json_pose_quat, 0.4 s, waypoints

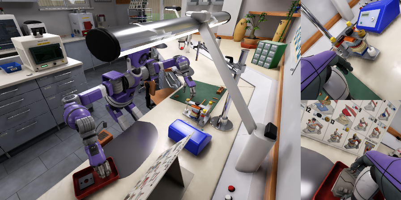R 455 -597 53, 0 0 -100, 93 -36 0, 54, tips 15 14 124, 23 85 126, 6 79 125, -10 43 56. L 477 200 92, 0 0 -100, -92 38 0, 75, tips 15 -1 125, 24 -92 126, 6 -92 126, -10 -40 66. Base. Camera 889 -763 690, -54 64 -54, 78 63 -2
{"right": {"position": [0.455, -0.597, 0.053], "rotation": [0.001, -0.824, -0.566, 0.001], "gripper": 0.054, "thumb": [0.015, 0.014, 0.124], "index": [0.023, 0.085, 0.126], "middle": [0.006, 0.079, 0.125], "ring": [-0.010, 0.043, 0.056]}, "left": {"position": [0.477, 0.200, 0.092], "rotation": [0.002, 0.556, -0.831, 0.001], "gripper": 0.075, "thumb": [0.015, -0.001, 0.125], "index": [0.024, -0.092, 0.126], "middle": [0.006, -0.092, 0.126], "ring": [-0.010, -0.040, 0.066]}, "base": [0.000, 0.000, 0.000]}

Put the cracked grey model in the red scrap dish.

{"right": {"position": [0.455, -0.597, 0.031], "gripper": 0.039, "thumb": [0.016, 0.043, 0.118], "index": [0.023, 0.070, 0.125], "middle": [0.006, 0.065, 0.122]}, "left": {"thumb": [0.016, -0.001, 0.125], "ring": [-0.010, -0.040, 0.065]}}
